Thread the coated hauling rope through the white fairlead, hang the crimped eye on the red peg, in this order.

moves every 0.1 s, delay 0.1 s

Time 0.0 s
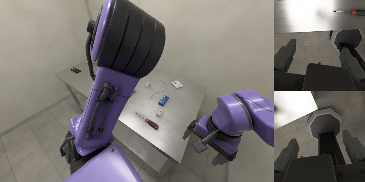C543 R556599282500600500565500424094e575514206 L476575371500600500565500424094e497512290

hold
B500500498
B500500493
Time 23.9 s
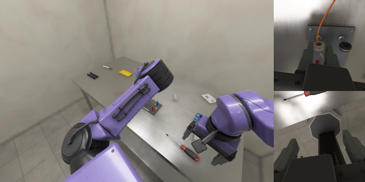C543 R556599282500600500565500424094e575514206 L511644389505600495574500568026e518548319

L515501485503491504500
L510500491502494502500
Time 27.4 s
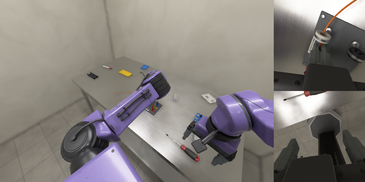C543 R556599282500600500565500424094e575514206 L518652383481594473547533582004e519562325

L509491491513509485500
L509492490513509485500
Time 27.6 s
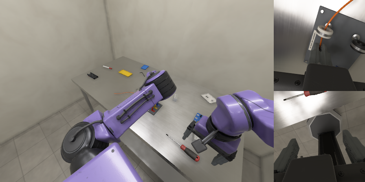C543 R556599282500600500565500424094e575514206 L519651382488597481553523582004e521558320

L510493489512509485500e500468477
L511494488512508486500e494466482
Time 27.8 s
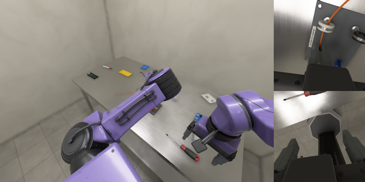C543 R556599282500600500565500424094e575514206 L522649380498600491560509579004e523550314

L510495488511508487500e490467488
L509496490509506490500e489473492
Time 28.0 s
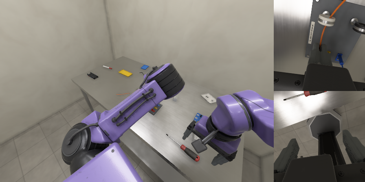C543 R556599282500600500565500424094e575514206 L523649378504600496563501578004e522547312

L506497493506504493500e491481496
hold
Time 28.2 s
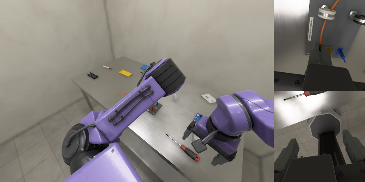C543 R556599282500600500564500424094e575514206 L524648377509600501566493575004e521542311

hold
hold
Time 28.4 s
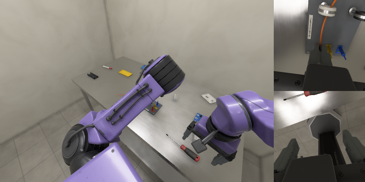C543 R556599282500600500565500424094e575514206 L525648376511599502566491574004e519540310

hold
L502500498
L504500496e498497500
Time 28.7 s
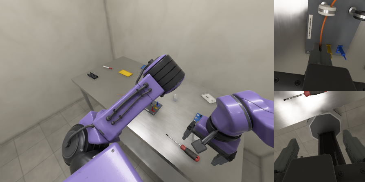C543 R556599282500600500565500424094e575514206 L525648376512599502566491574004e519540310

L505502496e496496502
L503503497e494496504
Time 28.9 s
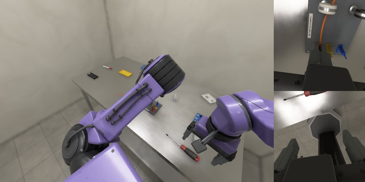C543 R556599282500600500565500424094e575514206 L526648375512599502566491574004e519540310

L501505499
L500505500
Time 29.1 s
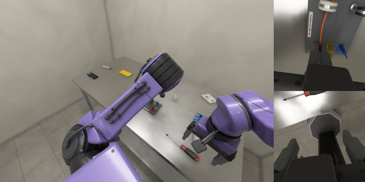C543 R556599282500600500565500424094e575514206 L526649375511599502566491574004e518539310

L500506500
L500507500
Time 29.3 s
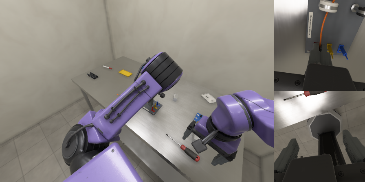C543 R556599282500600500565500424094e575514206 L526649375512599502566491574004e518539311

L500508500
L500509500
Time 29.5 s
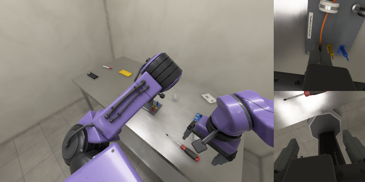C543 R556599282500600500565500424094e575514206 L526651375512599502566491574004e518540312

hold
hold
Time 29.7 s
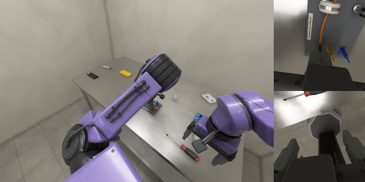C543 R556599282500600500565500424094e575514206 L526652375511599502566491574004e518540312

hold
hold
L500500499500500500512
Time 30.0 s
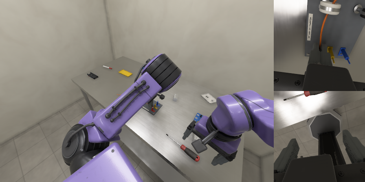C543 R556599282500600500565500424094e575514206 L526653375512599502566491574004e518540313

hold
hold
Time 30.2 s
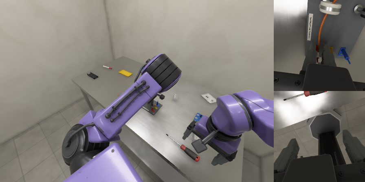C543 R556599282500600500565500424094e575514206 L526653375512599502566491574016e518540313

L500500500
L499496500
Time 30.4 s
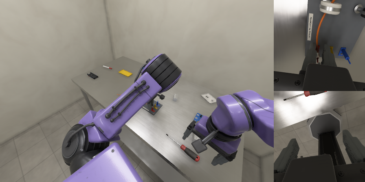C543 R556599282500600500565500424094e575514206 L526653375512599502566491574016e518540312

L498490500
L497482500
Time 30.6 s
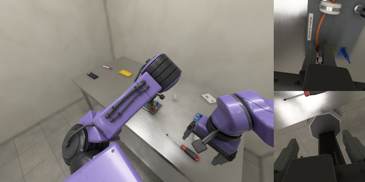C543 R556599282500600500565500424094e575514206 L526652375512599502566491574016e518540312

L497474500
L499465499500500502524
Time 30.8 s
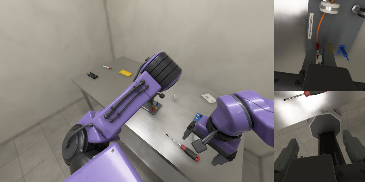C543 R556599282500600500565500424094e575514206 L526648375512599502566490574016e517537311

L502457497499500504500e493478482
L505451494499501507531e490475481
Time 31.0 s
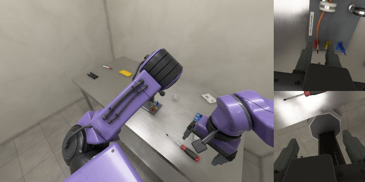C543 R556599282500600500565500424094e575514206 L526641374510599502567492574040e516534308

L507449493498501508500e486474483
L507454494498500508508e485477487
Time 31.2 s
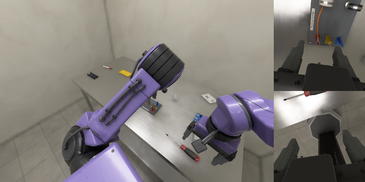C543 R556599282500600500565500424094e575514206 L526635374507600502567494574062e515532306

L505464496499500506500e485482492
L503477497499500504500e488488497
